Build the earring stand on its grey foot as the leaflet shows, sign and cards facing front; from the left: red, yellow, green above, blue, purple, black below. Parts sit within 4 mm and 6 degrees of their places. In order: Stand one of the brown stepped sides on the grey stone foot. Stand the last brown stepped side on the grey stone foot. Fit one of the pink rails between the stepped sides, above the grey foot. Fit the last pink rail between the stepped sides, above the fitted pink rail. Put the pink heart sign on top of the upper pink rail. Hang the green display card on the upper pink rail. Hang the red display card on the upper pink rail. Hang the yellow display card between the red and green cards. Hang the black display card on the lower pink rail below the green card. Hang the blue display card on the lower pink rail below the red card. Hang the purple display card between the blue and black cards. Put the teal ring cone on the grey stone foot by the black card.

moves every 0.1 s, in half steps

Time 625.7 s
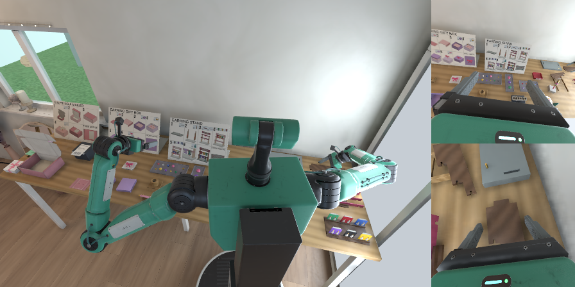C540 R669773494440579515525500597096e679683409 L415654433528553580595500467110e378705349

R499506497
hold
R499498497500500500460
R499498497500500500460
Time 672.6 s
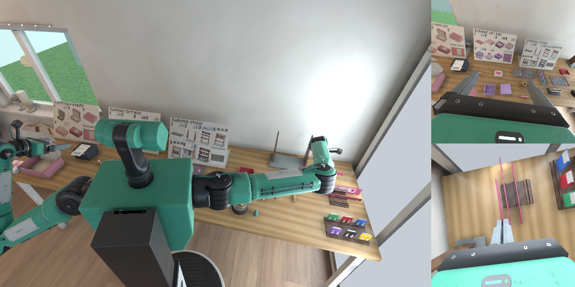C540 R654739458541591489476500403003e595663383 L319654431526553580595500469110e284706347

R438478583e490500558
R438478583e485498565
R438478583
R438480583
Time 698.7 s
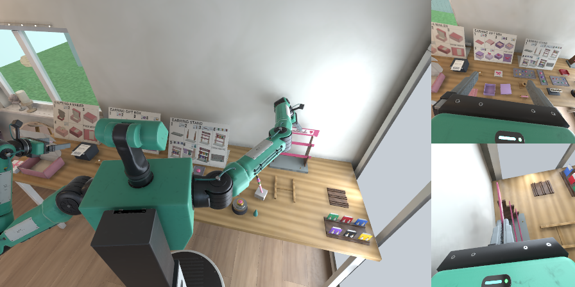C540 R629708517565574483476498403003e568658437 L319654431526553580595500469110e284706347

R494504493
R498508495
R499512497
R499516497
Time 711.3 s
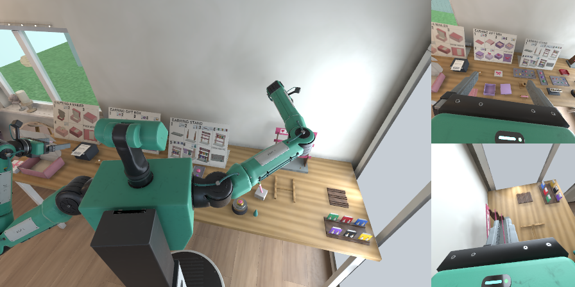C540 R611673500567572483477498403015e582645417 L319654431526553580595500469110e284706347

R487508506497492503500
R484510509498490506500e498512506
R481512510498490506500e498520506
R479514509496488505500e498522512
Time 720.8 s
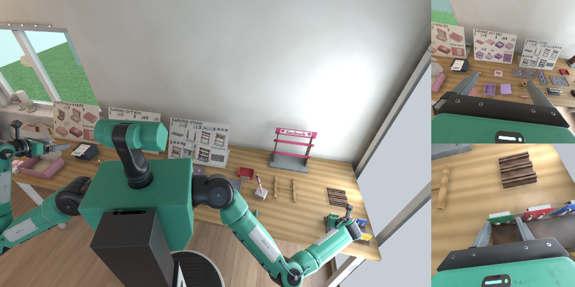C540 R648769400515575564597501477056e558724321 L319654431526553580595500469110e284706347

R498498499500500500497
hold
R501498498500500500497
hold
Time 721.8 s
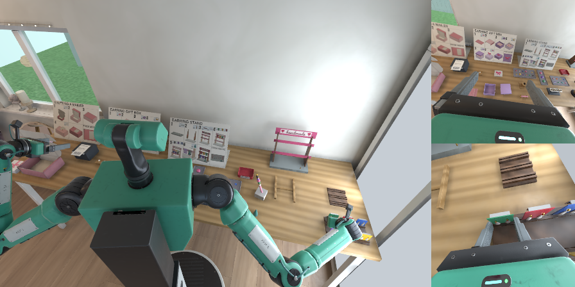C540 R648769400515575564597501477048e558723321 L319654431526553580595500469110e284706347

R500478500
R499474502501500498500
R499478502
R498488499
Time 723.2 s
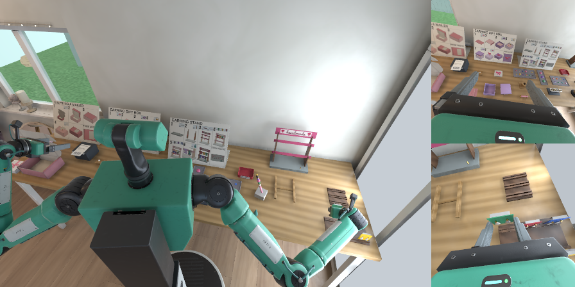C540 R647749403515575564597500476048e561717318 L319654431526553580595500469110e284706347

R486444580496500500500
R483462592496500500500e538488540
R483474599496498500500
R482480600495498502500
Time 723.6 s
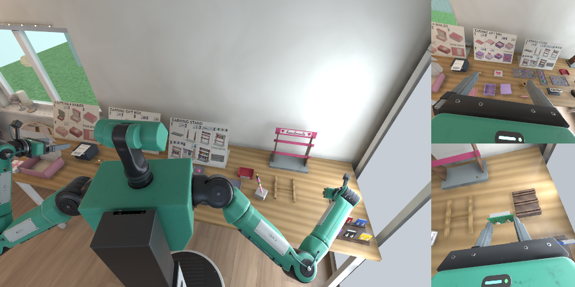C540 R644740423515578561597500477048e570713326 L319654431526553580595500469110e284706347

R481478600
R481478600497500501500
R481478598496500500500
R483478599496500500500
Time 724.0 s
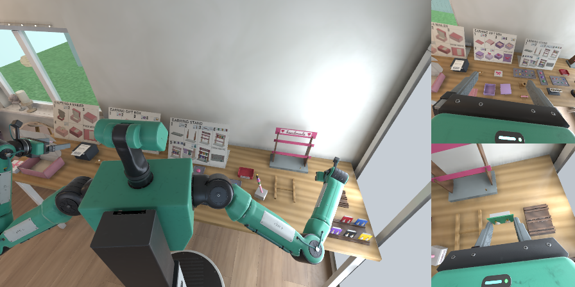C540 R640736445514580558597500477048e579707338 L319654431526553580595500469110e284706347

R481478598496500500500
R481478598496500500500
R481478598496500500500
R481476600495498502500
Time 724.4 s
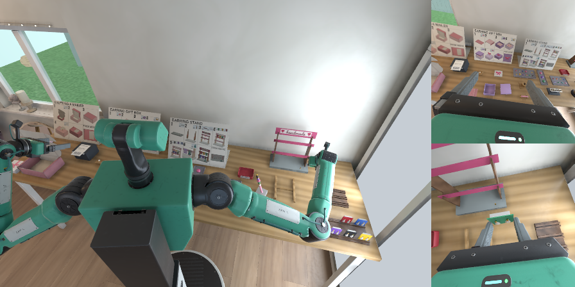C540 R636732467513582555597500477048e588697354 L319654431526553580595500469110e284706347

R480478595
R485484576497500501500
R489490556
R490494548500500500500
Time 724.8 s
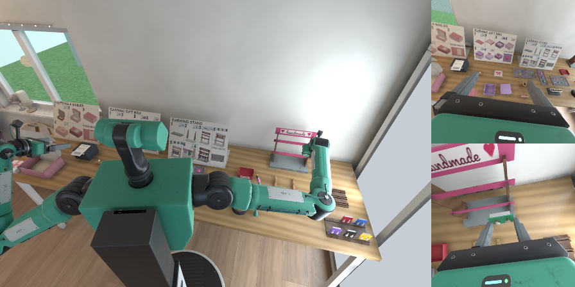C540 R633729485512584552597500477048e594683369 L319654431526553580595500469110e284706347

R494498543e507466548
R500502539500500500500e496504543
R501508537e486544546
R498510538e481556548
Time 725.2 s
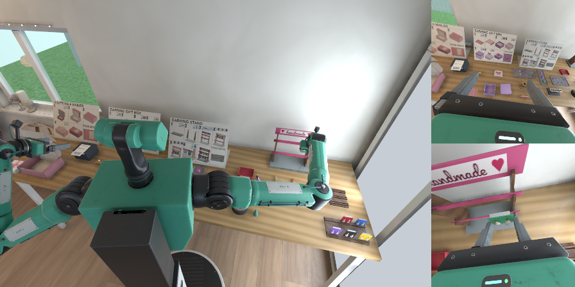C540 R633730494513584552597500477048e593683378 L319654431526553580595500469110e284706347

R498514538e480550552
R501518535498500499500
R501514524
R501504509
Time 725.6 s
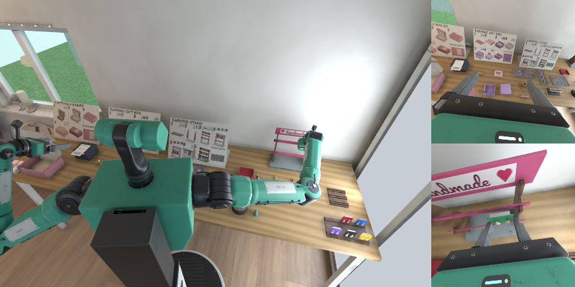C540 R634734501512585551597500477048e589691389 L319654431526554580595500469110e284706347

hold
hold
R499496497
hold
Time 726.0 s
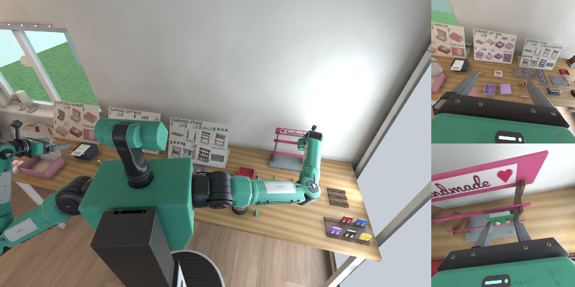C540 R634734501512585551597500477048e589691389 L319654431526553580595500469110e284706347

hold
R497496497
hold
R500496496
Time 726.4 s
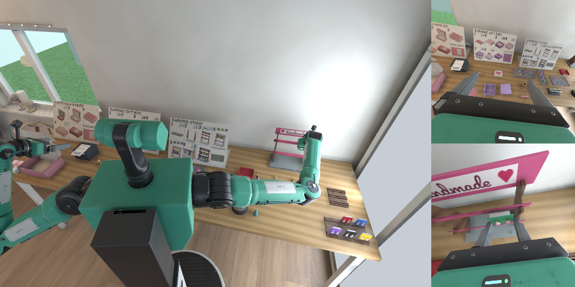C540 R634734501512585551597500477048e589691388 L319654431526553580595500469110e284706347

hold
hold
R497498501
R497498503
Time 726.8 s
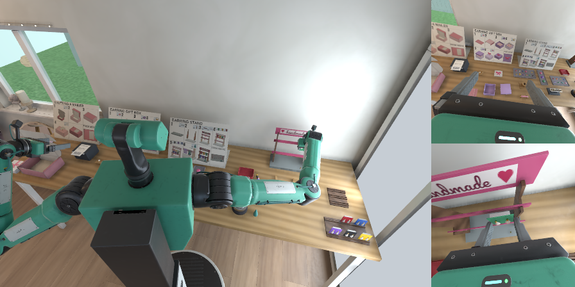C540 R634734502512585551597500477048e589691388 L319654431526553580595500469110e284706347

R497498507498502499500
R501498513
R502498516500500500500
R501498513
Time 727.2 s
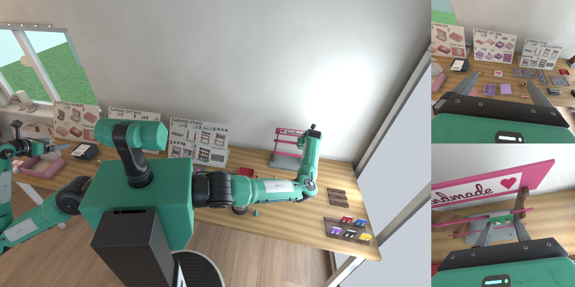C540 R634734505513585550597499476048e588692393 L319654431526553580595500469110e284706347

R501496509
R500498504
R500502500
R499504497
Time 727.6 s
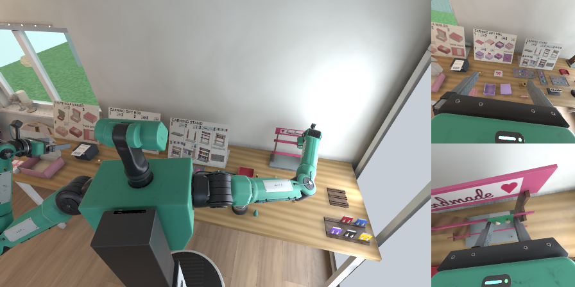C540 R634735506513585551597499476048e587693395 L319654431526553580595500469110e284706347

R499506497
R497510497
R498512495
R498510495
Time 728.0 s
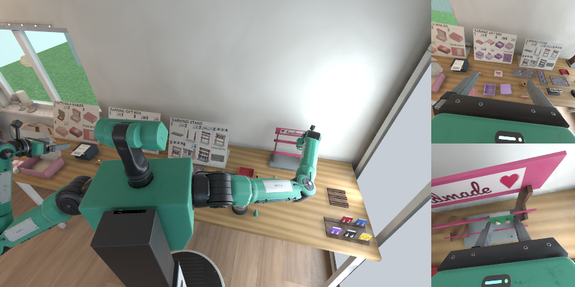C540 R634738505513585551597499476048e587693394 L319654431526553580595500469110e284706347

R499504497
hold
hold
R499500497
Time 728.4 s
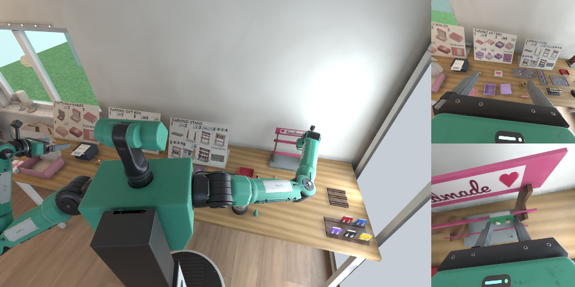C540 R634738505513585551597499476048e586694394 L319654431526553580595500469110e284706347

R499498497500500500506
hold
hold
hold
hold
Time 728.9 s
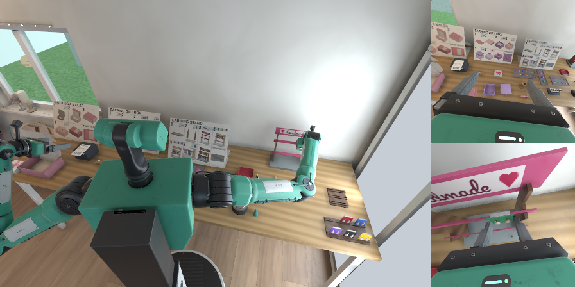C540 R634738505513585551597500476051e587694394 L319654431526553580595500469110e284706347

hold
hold
hold
hold
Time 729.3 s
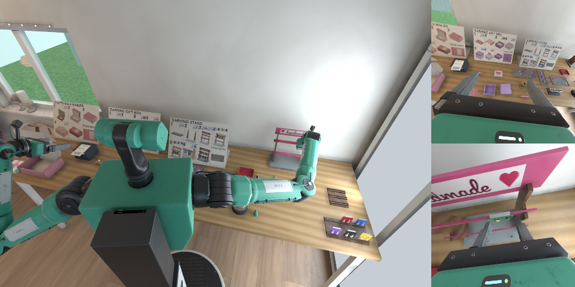C540 R634738505513585551597499476054e587694394 L319654431526553580595500469110e284706347

R494482476
R491468456
R492466450
R494474455e522456449
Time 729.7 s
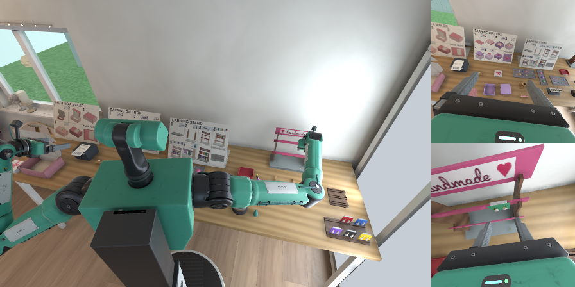C540 R633733497513585551597499476054e591688384 L319654431526553580595500469110e284706347

R497476458e521448452
R496476460e517448455
R496480460502500501506e510476459
R500488455e500510455
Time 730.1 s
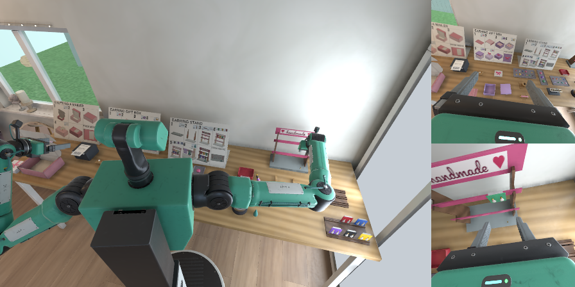C540 R632728489513585552597499476060e594679374 L319654431526553580595500469110e284706347

R507496449e493538457
R510498446
R514500443503500499500
R521506424
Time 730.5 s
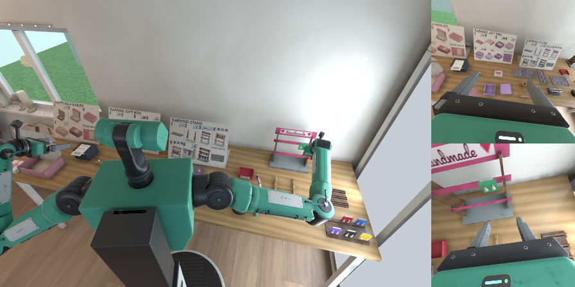C540 R635729477513584553597500476060e592688364 L319654431526553580595500469110e284706347

R526514405504500500500
R529516398504500500500
R532518395504500500500
R531518398504500500500
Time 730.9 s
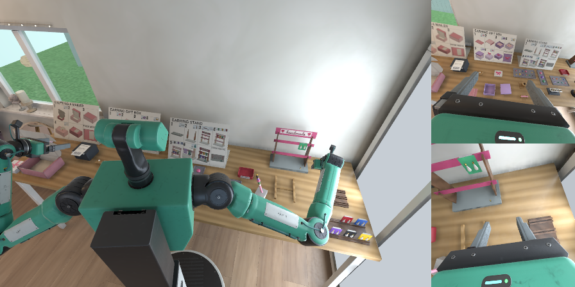C540 R642732455513582556597500477060e585702349 L319654431526553580595500469110e284706347

R528520399503500499500
R528518399503500499500
R529518398505500498500
R531518398505500498500
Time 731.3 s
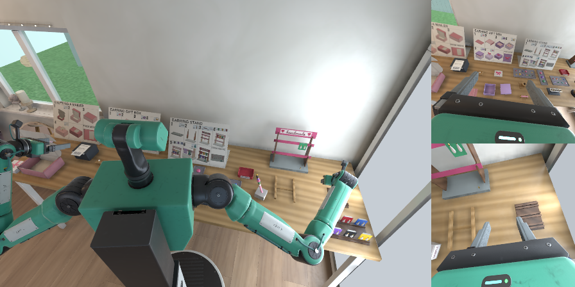C540 R648737433514580559597500477060e578709336 L319654431526553580595500469110e284706347

R531518398504500500500
R528518399504500500500
R528520399504500500500
R531520398
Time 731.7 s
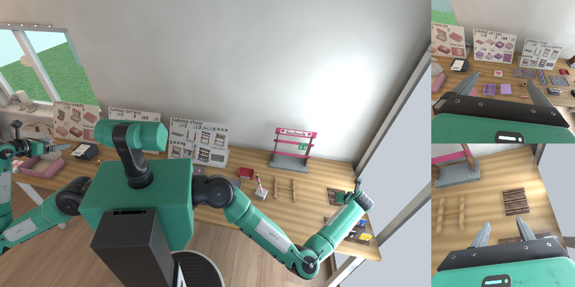C540 R655741411514578561597500477060e571712327 L319654431526553580595500469110e284706347

R530520400503500499500
R528526406505500498500
R526538418e482514491
R522556442503502499500
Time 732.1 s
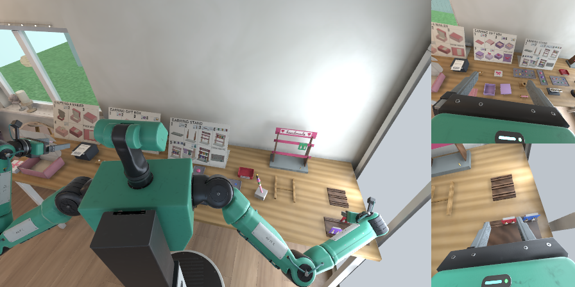C540 R661748391515576564597500477060e567714322 L319654431526553580595500469110e284706347

R516568470e498510506
R511562489500500500500e502506507
R504544500
R501522503
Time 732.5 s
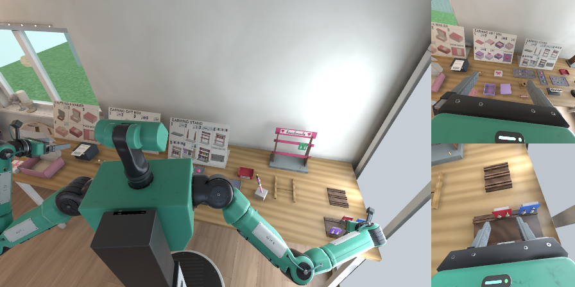C540 R663760389515575564597501477060e567716324 L319654431526553580595500469110e284706347

R499506502
hold
hold
R503512510502500501500
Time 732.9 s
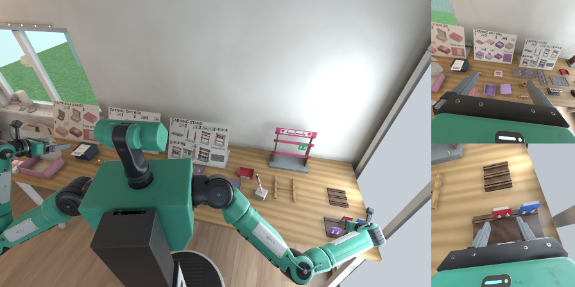C540 R663760389515575564597500477060e567716324 L319654431526553580595500469110e284706347

R505528519
R506532524502502501500
R505528521
R504522519
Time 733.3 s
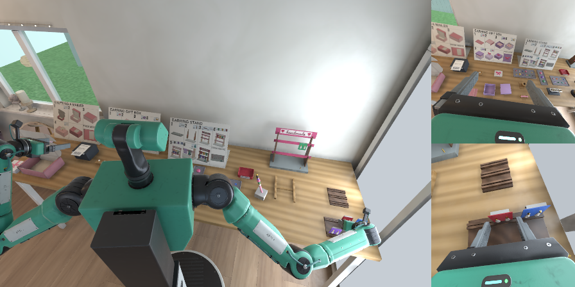C540 R664767394515574565597501476060e568718329 L319654431526553580595500469110e284706347

R501514513
R502506507
hold
hold
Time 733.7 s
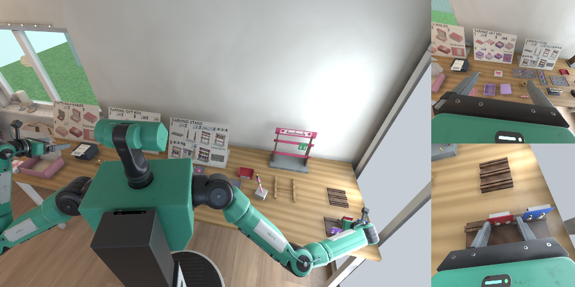C540 R665769396515575565597501476060e569719331 L319654431526553580595500469110e284706347

R498498499501500498497
hold
R498498499500500500497
hold
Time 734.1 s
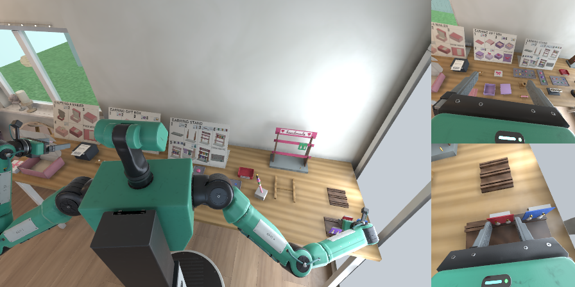C540 R665769396516574565597501476053e568719331 L319654431526553580595500469110e284706347

R500498500500500500497
hold
R498498499500500500497
hold
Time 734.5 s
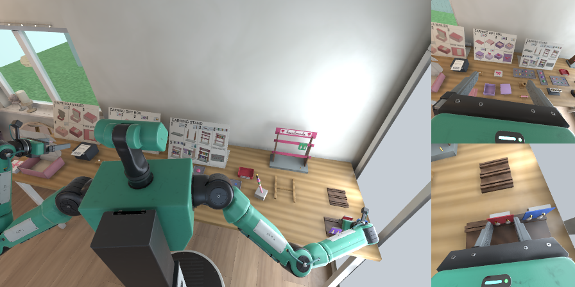C540 R665769396516574565597501476048e568719331 L319654431526553580595500469110e284706347

R498500499500500500497
hold
R501496498
R501488498
R498478499
R498474499
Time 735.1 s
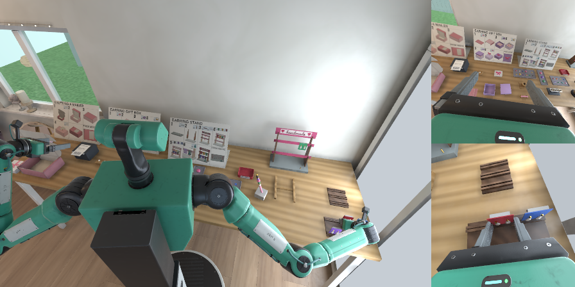C540 R665767396516574565597501476048e568718330 L319654431526553580595500469110e284706347

R498478499
R498486499
hold
hold
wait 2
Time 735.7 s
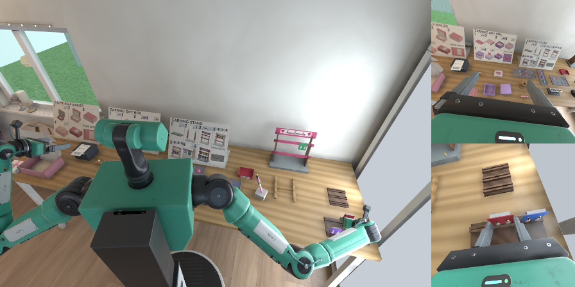C540 R665764396516574565597501476048e569717329 L319654431526553580595500469110e284706347

R498472499
R496442500e501488486
R487420512e501482481
R476414529498500499500e504480480
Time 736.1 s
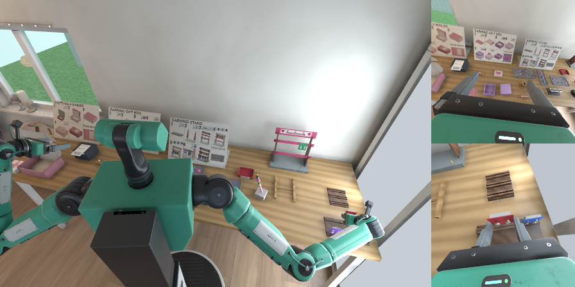C540 R663754397516574565597501476048e569715326 L319654431526553580595500469110e284706347

R462428554497498501500e505484487
R452448574497498501500e505492498
R448466585496500500500e506498507
R446478589496500500500
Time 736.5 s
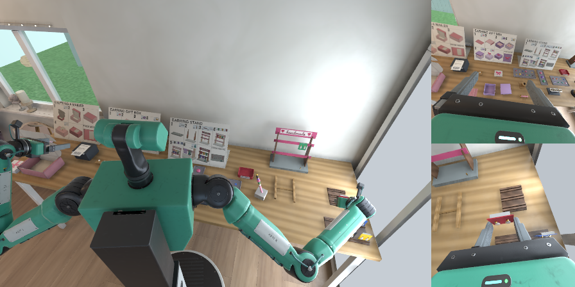C540 R654742412515577563597500476048e570712325 L319654431526553580595500469110e284706347

R446482589497500501500
R446482589497500501500
R446482589497500503500
R446482590497498503500
